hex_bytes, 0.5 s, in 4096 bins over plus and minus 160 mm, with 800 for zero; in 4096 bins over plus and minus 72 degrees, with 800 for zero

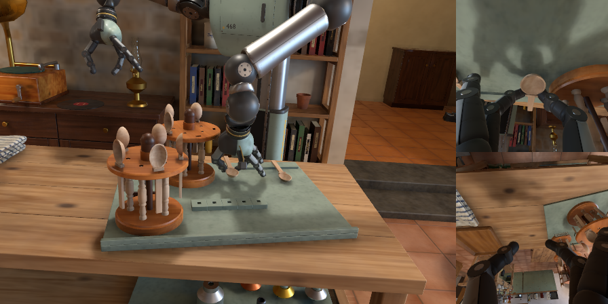R -364 169 1100, 3 90 -43, 100 -3 1, 44, tips 0 -32 144, 23 103 129, 0 30 147, -23 103 129. L 30 395 929, -6 87 48, -99 1 -13, 17, tips 0 18 144, 23 -88 140, 0 -17 146, -23 -88 140. Base. Camera 451, 2 35 94, 100 -6 0

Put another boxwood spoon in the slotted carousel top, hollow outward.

800800800800800800A638008008008008008008008008008008008007FF7FB7D98068047EBF9E800800800800853828800800800800862834800800800
